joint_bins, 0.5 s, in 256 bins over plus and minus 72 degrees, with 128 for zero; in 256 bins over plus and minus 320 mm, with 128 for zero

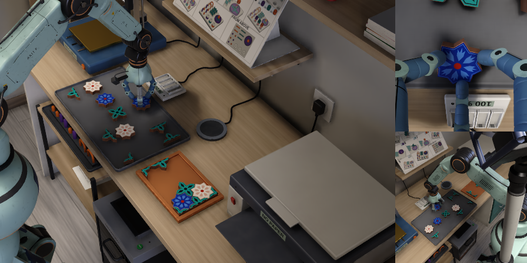R joints -14 48 88 -3 37 -45, 530 137 36, 0 0 -100, 49 87 0, 44, tips 0 -29 147, 27 15 146, -25 16 147. Torso joints 288. Base. Camera -240 -1265 1372, 43 59 -68, 82 -57 3

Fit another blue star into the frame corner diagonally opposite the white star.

128 125 129 128 130 128 52 128 128 128 128 128 128 128 128 128 128 128 128 128
